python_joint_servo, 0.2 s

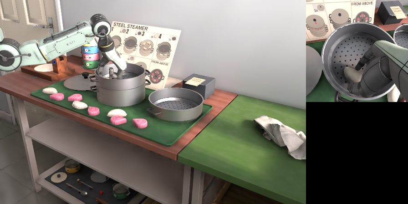R joints 49 23 88 16 -95 11, 518 -351 110, -1 50 -87, 64 -67 -39, 24, tips 19 26 149, 19 86 150, 8 53 89, -14 49 79. Torso joints 762. Camera -498 -1016 558, 83 36 -43, 40 -92 1
arm.servo_j([0.850, 0.398, 1.531, 0.287, -1.661, 0.197])
arm.gripper.move(0.024)
arm.move_thumb(0.019, 0.026, 0.149)
arm.move_index(0.019, 0.086, 0.150)
arm.move_middle(0.008, 0.053, 0.089)
arm.move_ring(-0.014, 0.049, 0.079)
torso.move(0.762)

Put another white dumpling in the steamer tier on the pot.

arm.servo_j([0.851, 0.405, 1.532, 0.287, -1.669, 0.199])
